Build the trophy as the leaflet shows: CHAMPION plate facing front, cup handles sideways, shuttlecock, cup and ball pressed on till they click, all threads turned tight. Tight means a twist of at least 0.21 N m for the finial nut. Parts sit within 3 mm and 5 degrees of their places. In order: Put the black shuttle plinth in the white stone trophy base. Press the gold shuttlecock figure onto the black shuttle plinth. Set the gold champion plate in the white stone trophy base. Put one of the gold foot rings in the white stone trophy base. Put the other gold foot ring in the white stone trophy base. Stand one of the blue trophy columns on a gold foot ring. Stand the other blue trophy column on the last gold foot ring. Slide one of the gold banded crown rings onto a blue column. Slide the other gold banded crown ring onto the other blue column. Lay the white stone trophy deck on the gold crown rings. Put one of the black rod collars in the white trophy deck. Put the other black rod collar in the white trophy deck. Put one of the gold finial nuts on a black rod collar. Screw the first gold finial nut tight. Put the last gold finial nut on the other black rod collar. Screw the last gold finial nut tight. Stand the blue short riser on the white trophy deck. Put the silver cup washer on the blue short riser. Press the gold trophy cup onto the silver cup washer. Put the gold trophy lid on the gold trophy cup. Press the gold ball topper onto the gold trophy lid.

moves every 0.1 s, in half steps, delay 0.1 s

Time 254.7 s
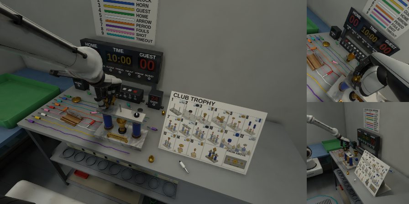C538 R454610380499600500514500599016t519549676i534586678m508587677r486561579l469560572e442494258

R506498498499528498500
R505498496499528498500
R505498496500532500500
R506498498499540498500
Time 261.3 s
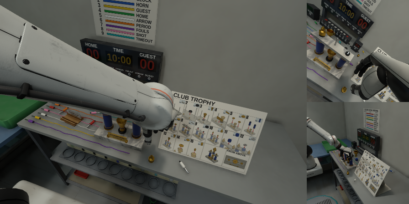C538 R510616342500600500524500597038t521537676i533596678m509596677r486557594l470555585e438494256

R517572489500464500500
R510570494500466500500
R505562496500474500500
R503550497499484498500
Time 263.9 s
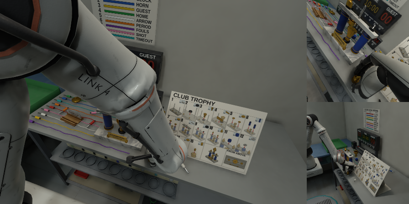C538 R514655340500600500493500600031t522540676i533592678m509593677r486557594l470555585e475503279

Ri500496500m500496500
Rt500504500i500496500m500496500
Rt500504500i500496500m500496500
Rt500504500i500495500m500496500
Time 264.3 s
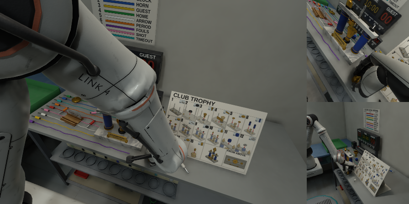C538 R513655340500600500493500600023t522544677i533588678m509588677r486557594l470555585e475503279

Rt500499500i500501500m500496500
Rt500503499i500499499m501500500
Rt501513496i499494498m500496498r500501498l500501498
Rt502522493i498490497m500493496r500500496l501500496
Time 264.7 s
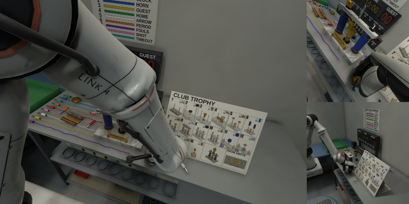C538 R513655340500600500493500600021t522544677i534587678m509585678r486557594l470555585e475503279

R499484498t501520494m499492496r500500496l501500496
R499464498t501517495m499493497r500500496l501501496
R500444500500490500500t501518495i499490497r500500496l501501496
R499430503500478500500m500492497r500501496
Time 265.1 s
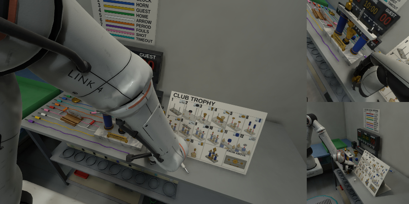C538 R513651340500600500493500600017t521547676i533586678m509585677r486557589l470556581e472501277

R499426503500470500500t502521494i498489497m500491497r500501496l500501497
R499426503498466501500t503523493i498488496m500490496r500501496l500501497
R497428503498464501500m499489495r499501496l500501497
R496428506499464503500i498487496r499501496l500501497
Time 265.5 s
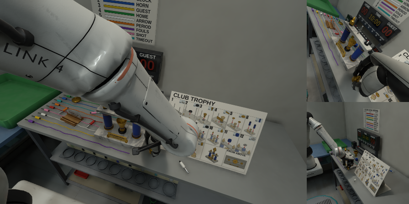C538 R513636340501600501472499596017t521547676i534586678m509585678r486558584l470557576e464498273

R495426509499462503500l500501497
R494428511497462503500
R491430514497464503500m500490496r500502499l500501499
R488430518499464503500
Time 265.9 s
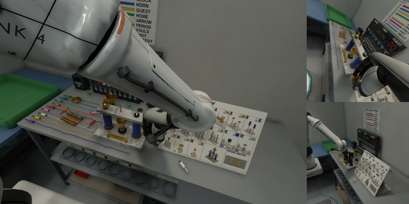C538 R512620342501600501446500584016t522547676i534586678m508584677r486558580l469559573e461497271

R484434524498464501500
R481436529498464501500i497487495r499502499
R477438535499462503500
R473446539499464503500
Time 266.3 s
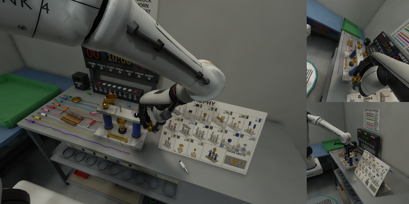C538 R508605347502600501425501566016t522547676i534586678m508584677r486560580l469560572e460497273

R467454548499462503500
R464462551499462503500
R462474556499464503500
R460484557499464503500
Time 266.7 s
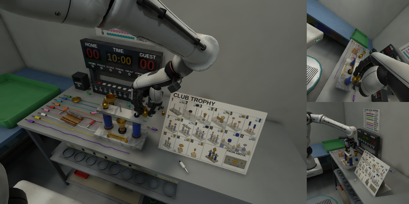C538 R502595357501600501409501542017t522547676i534586678m508584677r485561579l469560572e462499279

R463502552500466500500
R470522542500468500500
R482534525501476502500
R493540509501488502500
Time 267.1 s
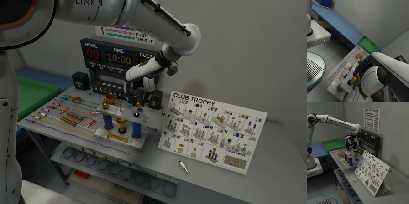C538 R494595368501600501401501517017t522547676i534586678m508584677r485561579l469560572e466503289

R499528498503496501500
R499512496
hold
hold
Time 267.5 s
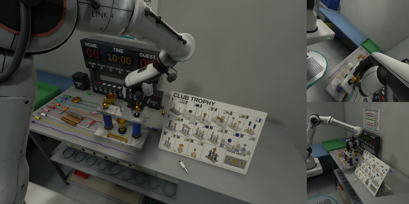C538 R493601370500600501401500511017t522547676i534586678m508584677r485561579l469560572e467504292

R500506500498500501500
R499514498
R499516498498500501500
R499514498
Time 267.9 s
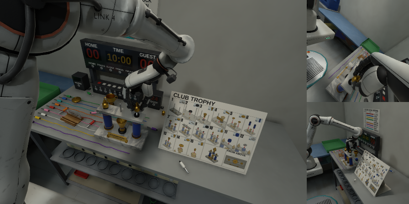C538 R493603370500600500401500511017t522547676i534586678m508584677r485561579l469560572e468505293

R499516498
R499518498
R499518498
R501516497
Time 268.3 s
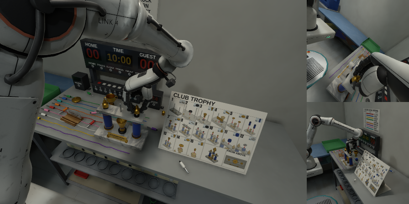C538 R493607370500600500401500511017t522547676i534586678m508584677r485561579l469560572e469506295

R500510496
hold
hold
R499502498500528500500t501520493i498488496m500492496
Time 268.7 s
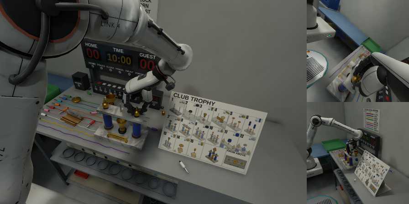C538 R493609370499600500401499511017t522547676i534586678m508584677r485561579l469560572e469506295

R499502498500558500500t501518495i498489497m500493497
R500500496502568499500t501517495i498490497
R500500496502568499500t501516495m500494498
R499502498504568499500i498491497
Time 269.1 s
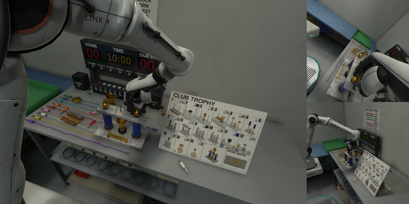C538 R493609370499600499410500544017t521547676i534585678m508584677r485561579l469560572e466502288

R499502498504570499500t501515496m500494498
R500500496502570499500m500495498
R499502498501568497500
R499502498503568497500t502515496
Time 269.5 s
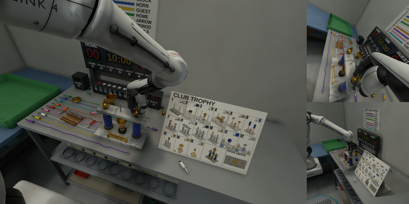C538 R493609370498600500444499583017t521546676i534585678m508584677r485561579l469560572e457497277

R499502498503566497500
R499502498501562497500
R499502498501554497500
R501502497501548497500
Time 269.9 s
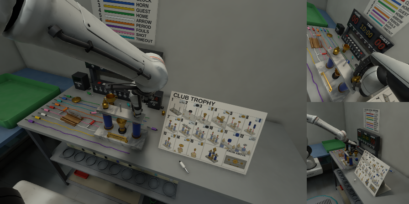C538 R493609369499600500490500600017t521546676i534585678m508584677r485561579l469560572e447495266

R501502497501540497500
R499502498501534497500
R499502498499530498500
R501502497499530498500
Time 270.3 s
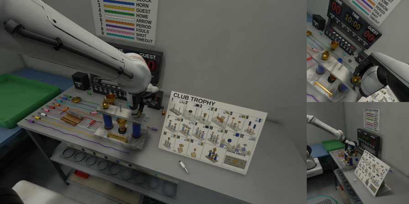C538 R493609369499600501522499598017t521546676i534585678m508584677r485561579l469560572e443494260

R501502497499528498500
R499502498499526498500
R499502498500526500500
R500502500500526500500
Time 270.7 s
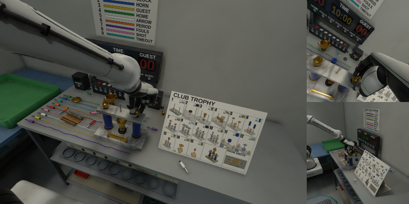C538 R493609369499600500543500590017t521546676i534585678m508584677r485561579l469560572e441494258

R502502499499526498500
R499502498499528498500t503514496i499492498
R499502498499532498500
R502502499500534500500
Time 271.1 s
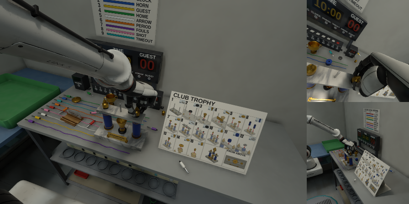C538 R493609369499600501560500580017t521546676i534585678m509584677r485561579l469560572e441494257

R500502500500536500500
R500502500497546499500
R500502500497558499500
R500502500499566498500
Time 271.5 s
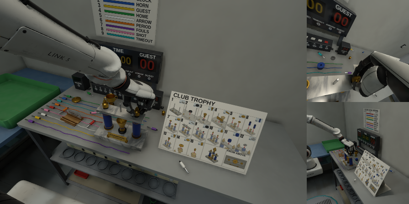C538 R493609369499600501581500559017t521546676i534585678m509584677r485561579l469560572e442494259

R502502499499568498500
R502502499497568499500
R501502502498568501500
R501502502498570501500
